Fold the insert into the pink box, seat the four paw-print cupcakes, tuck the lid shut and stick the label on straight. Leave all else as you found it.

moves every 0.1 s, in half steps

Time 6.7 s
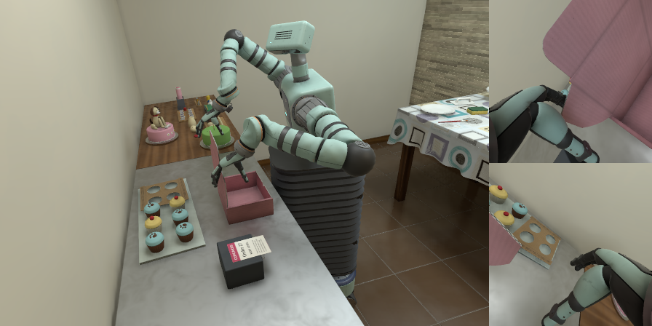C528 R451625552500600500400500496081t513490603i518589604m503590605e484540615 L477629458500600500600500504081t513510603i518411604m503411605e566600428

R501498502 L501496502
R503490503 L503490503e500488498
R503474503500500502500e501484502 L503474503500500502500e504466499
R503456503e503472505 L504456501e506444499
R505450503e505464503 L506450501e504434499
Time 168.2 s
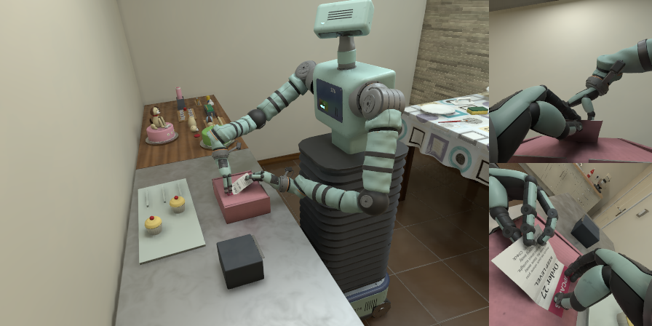C528 R470658495500600500513500401030t512518604i518561605m503561605e502622579 L490653500408520533536576554005t513469604i517457606m503446605e588649446

Rm500501501 L499492498t500509499i500486500m500495500
Lt500509500i500489500m500498500
Rt501500501 Lt500507500i501491499m500501500
Lt501505500i501498499m500503500
Ri499500500m501502501
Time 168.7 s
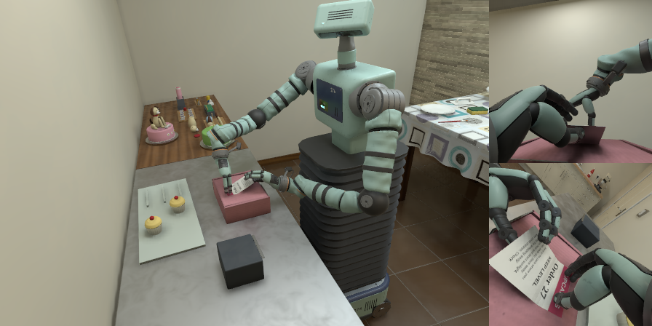C528 R470658495500600500513500401030t513518605i518561605m503560605e502622579 L490652500408520533536576554021t511478604i518445606m503445605e588649445

hold
Ri500499500 Lt502501501
L505496503t503501501
Rt500499500 L509496504t503500501
L517496506
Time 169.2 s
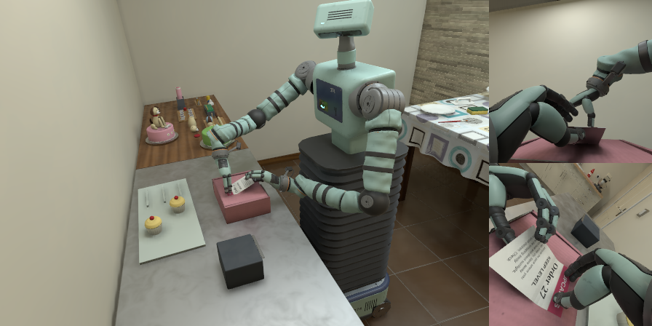C528 R470658495500600500513500401030t514518605i518560605m504560605e502622579 L491652500408520533536576554021t512479605i518445605m503446605e588649446

Rm499502501 L527498508t504499501
Rt499500499 L535498510499502498500t501498500
L538498513495504497500t499498500
L538502513489510493500e516488475
L536502515482518489500
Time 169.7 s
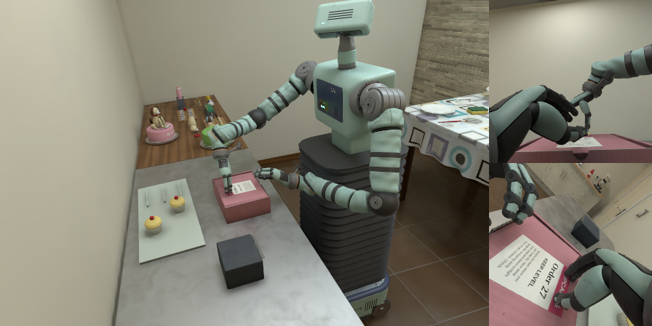C528 R470658495500600500513500401030t513518604i518560605m503561605e502622579 L500652503410525536541577549019t513477605i518445605m503446605e594648443

L532504514475524484500t499499500
L529504515472530481500
L527506515472530481500
R499502504 L525510514474528481500
L518518511479524485500
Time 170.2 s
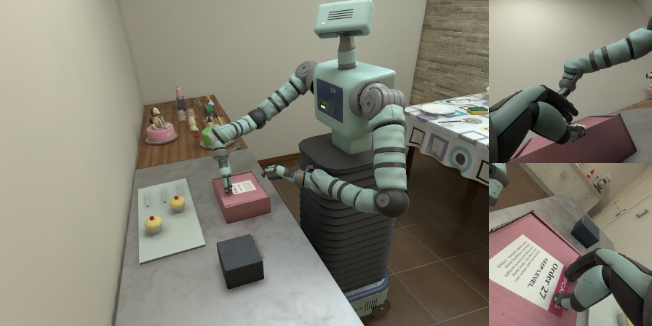C528 R470658495500600499513499401030t513518604i518560605m503560605e502622579 L509656507429551548564576514018t513476605i518445605m503446605e594638430

L509530506484516490500
L501540504
L496544501
L496536499500502500500
Rm500503501 L496524499
